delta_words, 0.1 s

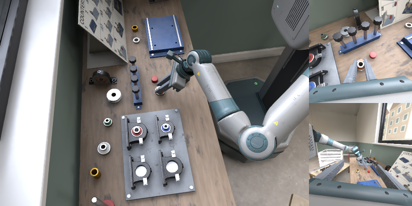R 103 684 1005, -10 7 -99, -99 10 10, 128. L -17 903 600, -56 82 11, 19 0 98, 25. Camera 937, -4 86 50, 100 4 0

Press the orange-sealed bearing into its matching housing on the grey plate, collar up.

R tipaway 0 L left 1 up 17 near 1 tipaway 0 close 25
